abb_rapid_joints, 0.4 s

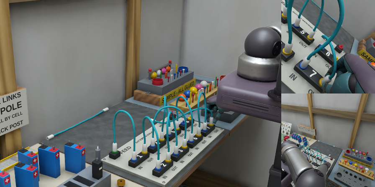R joints 110 79 37 125 -11 -4 -94, 277 -189 57, 5 8 -100, 98 17 6, 2, tips 14 37 124, 15 62 126, 7 45 63, -11 43 56, -22 42 51. Torso joints 887. Base. Camera -260 1219 714, 51 -79 -35, -83 -55 3
MoveAbsJ [110.1,79.3,37.3,124.7,-10.9,-4.2,-94.3], vmax, fine, tool0;
g_MoveTo 2.2;
Set_thumb [13.6,36.6,124.2];
Set_index [15.2,62.2,125.6];
Set_middle [6.7,45.4,62.8];
Set_ring [-10.6,42.8,55.7];
Set_little [-22.4,41.8,50.6];
Set_torso [887.3];
Set_base [0.0,0.0,0.0];

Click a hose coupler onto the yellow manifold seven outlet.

MoveAbsJ [99.3,68.4,36.6,123.5,-7.4,-0.2,-91.4], vmax, fine, tool0;
g_MoveTo 8.2;
Set_thumb [13.9,31.9,124.4];
Set_index [15.6,67.0,126.0];
Set_middle [6.6,45.4,62.7];
Set_ring [-10.8,43.0,55.5];
Set_little [-22.1,41.8,50.5];
Set_base [-0.3,0.1,0.0];
